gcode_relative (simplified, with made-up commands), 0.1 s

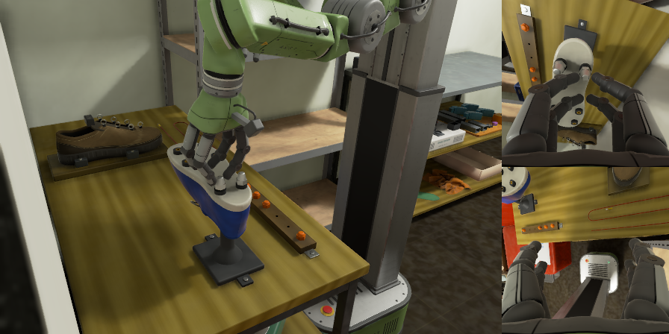R 344 -163 268, 37 32 -87, 0 -94 -34, 126, tips 18 -74 147, 18 74 147, -18 74 147, -18 -74 147. L 631 311 208, 4 -16 -99, 97 22 1, 17, tips 19 16 147, 18 -16 147, -18 -10 144, -18 10 144. Base. Camera 872 879 538, -43 -77 -47, -88 47 2

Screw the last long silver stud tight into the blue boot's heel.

T2 G91 G1 X3.2 Y1.7 Z-0.3 A0.1 B-0.1 C11.1 S21.2
T2 M100 (middle) 0.0 -1.3 0.4
T2 M100 (ring) 0.0 1.3 0.4
